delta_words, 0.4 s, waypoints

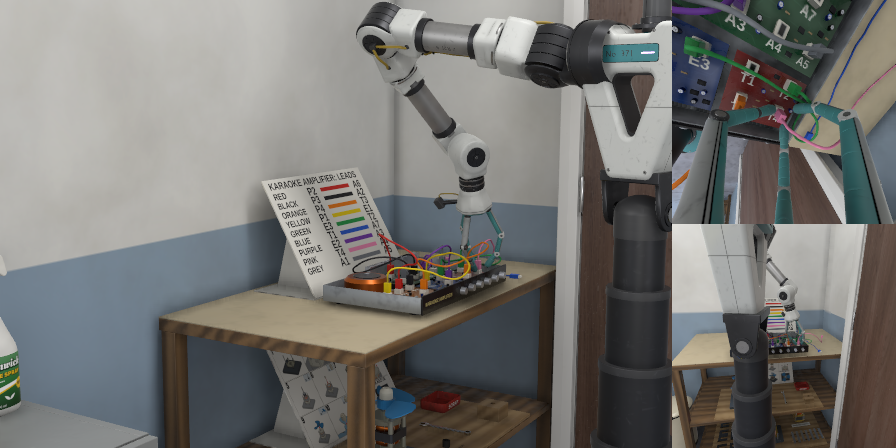R 349 454 2395, 13 95 27, 58 -30 76, 30, tips 0 -21 200, 20 11 199, -17 10 200. Base. Camera 1345, 0 15 99, 100 0 0

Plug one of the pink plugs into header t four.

R left 1 up 29 near 1 tipaway 0 close 1t500501499i500500501m500500500 B500500500
